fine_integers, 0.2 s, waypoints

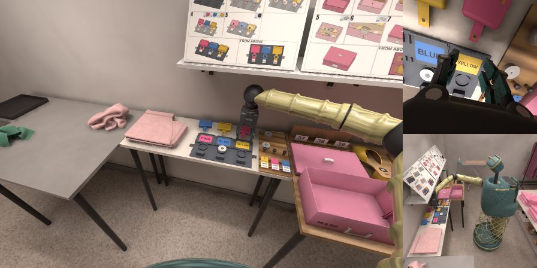R 815 -183 67, -1 0 -100, -19 -98 0, 55. Base. Camera 136 4 639, 76 5 -65, 6 -100 0
81485,-18265,6745,-31244,3028,160,5468,0,0,0

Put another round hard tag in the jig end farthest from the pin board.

83793,-22948,6675,-31280,3040,94,5467,-2,0,-2
